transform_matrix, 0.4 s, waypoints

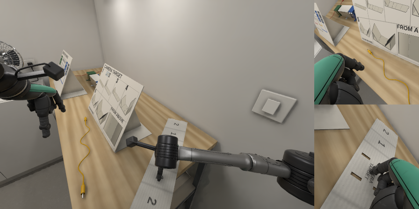R 447 -132 12, 2 3 -100, 86 -51 0, 74, tips 17 -14 122, 15 107 123, 6 44 74, -10 40 66, -21 39 60. L 523 197 208, 0 0 -100, -100 0 0, 72, tips 15 12 123, 15 -106 124, 6 -44 75, -10 -40 66, -22 -39 59. Base. Camera 153 -21 455, 83 -21 -51, -23 -97 3
right matrix: 0.507 0.862 0.019 0.447 0.861 -0.507 0.028 -0.132 0.033 0.002 -0.999 0.012; gripper: 0.074; thumb: 0.017 -0.014 0.122; index: 0.015 0.107 0.123; middle: 0.006 0.044 0.074; ring: -0.010 0.040 0.066; little: -0.021 0.039 0.060
left matrix: 0.000 -1.000 0.000 0.523 -1.000 0.000 0.000 0.197 0.000 0.000 -1.000 0.208; gripper: 0.072; thumb: 0.015 0.012 0.123; index: 0.015 -0.106 0.124; middle: 0.006 -0.044 0.075; ring: -0.010 -0.040 0.066; little: -0.022 -0.039 0.059
base: 0.000 0.000 0.000

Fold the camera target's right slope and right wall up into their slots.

right matrix: 0.554 0.832 0.021 0.445 0.832 -0.554 0.028 -0.127 0.035 0.002 -0.999 0.007; gripper: 0.060; thumb: 0.018 -0.011 0.123; index: 0.015 0.101 0.125; middle: 0.006 0.043 0.075; little: -0.021 0.039 0.059
left matrix: 0.000 -1.000 0.000 0.523 -1.000 0.000 -0.001 0.197 0.001 0.000 -1.000 0.208; index: 0.016 -0.106 0.124; ring: -0.010 -0.041 0.066; little: -0.021 -0.039 0.059
